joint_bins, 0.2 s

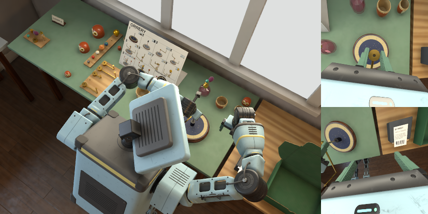R joints -2 133 31 106 127 -79 33, 448 -340 301, -1 0 -100, 0 -100 0, 110. L joints 125 -1 -99 88 -105 74 79, 514 -111 182, 44 -11 -89, -25 -97 0, 31. Torso joints 435. Base. Camera -227 -344 1635, 40 25 -88, 55 -83 2

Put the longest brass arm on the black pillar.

128 128 128 128 128 128 128 255 125 128 126 128 125 126 129 0 128 128 128 128
